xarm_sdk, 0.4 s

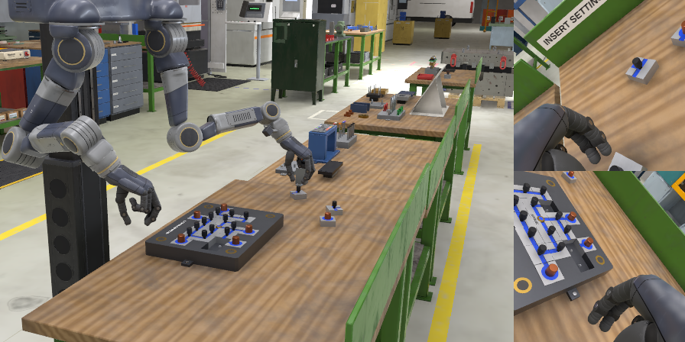R 281 -288 133, 0 0 -100, 86 51 0, 29, tips 15 25 124, 24 69 126, 6 69 125, -10 40 66, -21 39 59. L 453 412 67, 0 0 -100, -100 -9 0, 22, tips 15 -29 124, 24 -65 125, 7 -65 125, -10 -41 66, -21 -39 60. Base. Camera 1036 -1453 640, -35 90 -27, 93 37 2
right.set_servo_cartesian([281.4, -288.5, 132.6, 179.7, -0.2, 120.3])
right.set_gripper_position(260)
right.move_thumb(14.5, 24.6, 124.5)
right.move_index(24.1, 68.7, 125.8)
right.move_middle(6.4, 69.3, 125.3)
right.move_ring(-9.7, 40.3, 65.7)
right.move_little(-21.5, 39.4, 59.3)
left.set_servo_cartesian([453.2, 411.8, 67.3, -179.9, 0.0, -85.0])
left.set_gripper_position(192)
left.move_thumb(14.7, -28.7, 124.1)
left.move_index(24.1, -65.4, 125.2)
left.move_middle(6.6, -65.1, 125.4)
left.move_ring(-9.8, -40.5, 66.3)
left.move_little(-20.9, -38.8, 59.8)
base.move(0.0, 0.0, 0.0)

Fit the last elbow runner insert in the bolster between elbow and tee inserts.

right.set_servo_cartesian([281.2, -288.2, 132.8, 179.7, -0.2, 120.3])
right.set_gripper_position(262)
right.move_thumb(14.7, 24.5, 124.5)
right.move_index(24.1, 68.9, 125.9)
right.move_middle(6.4, 69.4, 125.3)
right.move_ring(-9.8, 40.4, 65.8)
right.move_little(-21.0, 39.2, 59.3)
left.set_servo_cartesian([452.6, 411.7, 41.3, -180.0, 0.0, -85.1])
left.set_gripper_position(96)
left.move_thumb(14.8, -34.0, 124.1)
left.move_index(24.1, -58.7, 125.2)
left.move_middle(6.6, -58.3, 125.4)
left.move_ring(-9.9, -40.7, 65.9)
left.move_little(-20.6, -38.7, 59.8)
